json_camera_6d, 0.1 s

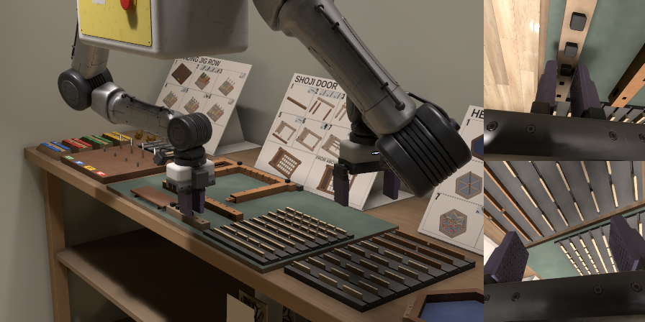R 232 62 1362, 1 96 27, -93 10 -35, 94. L -111 103 1607, 0 96 27, 81 -16 57, 19. Base. Camera 581, -1 -96 -27
{"right": {"position": [0.232, 0.062, 1.362], "rotation": [0.362, 0.249, -0.898, -0.932, 0.104, -0.346], "gripper": 0.094}, "left": {"position": [-0.111, 0.103, 1.607], "rotation": [-0.590, -0.215, 0.778, 0.807, -0.163, 0.567], "gripper": 0.019}, "base": [0.000, 0.000, 0.000]}

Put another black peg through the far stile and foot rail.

{"right": {"position": [0.232, 0.062, 1.362], "rotation": [0.362, 0.250, -0.898, -0.932, 0.104, -0.347], "gripper": 0.094}, "left": {"position": [-0.111, 0.107, 1.608], "rotation": [-0.590, -0.213, 0.779, 0.807, -0.164, 0.567], "gripper": 0.019}, "base": [0.000, 0.000, 0.000]}
